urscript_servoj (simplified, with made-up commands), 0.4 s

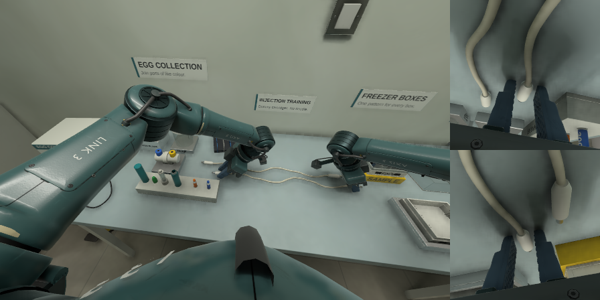R joints 85 49 -108 92 -118 93 -41, 478 -390 16, 0 -56 -83, 100 -1 0, 23. L joints 91 -5 -122 66 -87 95 -20, 476 69 16, -1 58 -81, -100 -1 0, 22. Torso joints 351. Base. Camera 110 10 483, 72 9 -69, 12 -99 0
right: servoj([1.4812, 0.8603, -1.8875, 1.6013, -2.0603, 1.6273, -0.7229])
right: rq_move(203)
left: servoj([1.5953, -0.0887, -2.1308, 1.1567, -1.5182, 1.6585, -0.3429])
left: rq_move(203)
set_torso([0.351])
set_base([0.000, 0.000, 0.0000])

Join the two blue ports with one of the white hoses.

right: servoj([1.4772, 0.8579, -1.8894, 1.5968, -2.0618, 1.6221, -0.7218])
right: rq_move(255)
left: servoj([1.5905, -0.0910, -2.1338, 1.1511, -1.5194, 1.6551, -0.3446])
left: rq_move(254)
set_torso([0.350])
set_base([0.000, 0.000, 0.0001])
